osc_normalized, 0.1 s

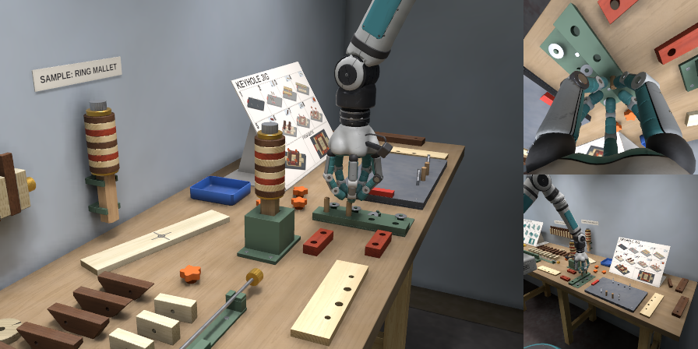R 507 -103 909, 0 -1 -100, 100 -1 0, 26, tips 0 -21 146, 20 -7 146, 12 17 146, -13 17 146, -20 -7 146. Base. Camera 206 933 1309, 42 -85 -32, -90 -44 -1

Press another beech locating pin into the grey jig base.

[0.004, 0.002, -0.040, 0.000, 0.000, 0.000, 0.66, 0.000, 0.000, 0.000, 0.000, 0.000, 0.000, 0.000, 0.000, 0.000, 0.000, 0.000, 0.000, 0.000, 0.000, 0.000, 0.000, 0.000, 0.000]
